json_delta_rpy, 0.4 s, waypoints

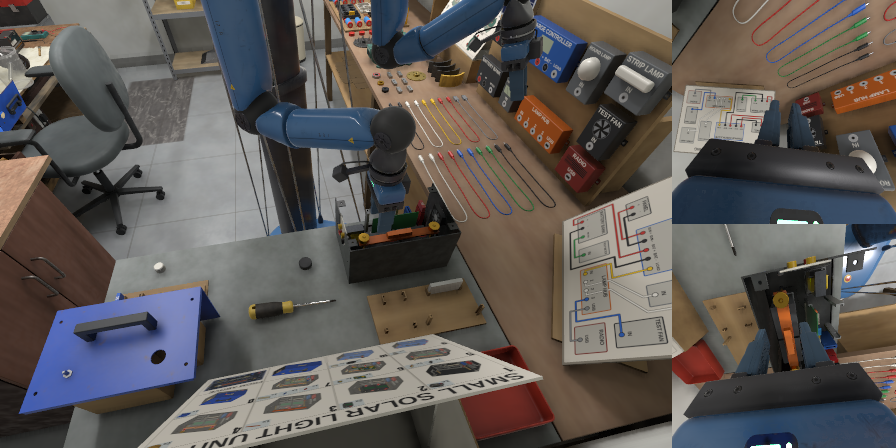R 390 -162 186, 0 1 -100, -80 60 1, 44. L 455 282 317, 37 6 -93, -17 99 0, 16. Base. Camera 639 -573 726, -44 47 -76, 74 67 -1

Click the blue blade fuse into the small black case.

{"right": {"position": {"x": -34.1, "y": -137.3, "z": -3.1}, "rotation": {"roll": -0.7, "pitch": 0.0, "yaw": 0.0}}, "left": {"position": {"x": 0.3, "y": 0.2, "z": -0.2}}}
